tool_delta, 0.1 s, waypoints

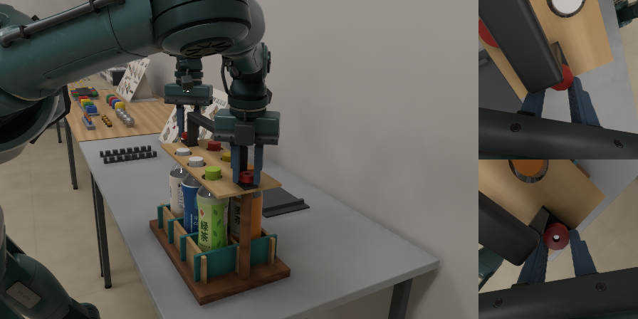R 20 273 684, 1 100 7, 99 0 -16, 28. L -120 274 969, -1 100 -6, -99 0 16, 27. Base. Camera 1262, 1 33 94, 100 -2 0

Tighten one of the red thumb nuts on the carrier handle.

R500502500502500466508 L500503500502500466511 B499500500
